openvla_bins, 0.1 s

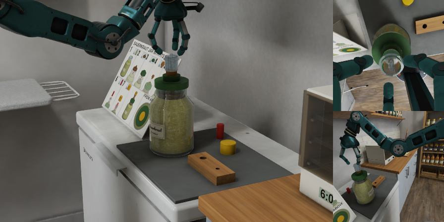R 15 -187 1643, 3 94 34, -28 33 -90, 56, tips 0 -37 151, 31 18 152, -31 18 151. Base. Camera 663, -1 -95 -31

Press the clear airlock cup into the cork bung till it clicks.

126 121 137 133 114 116 104 128 129 128 126 127 129 129 127 129 128 128 128
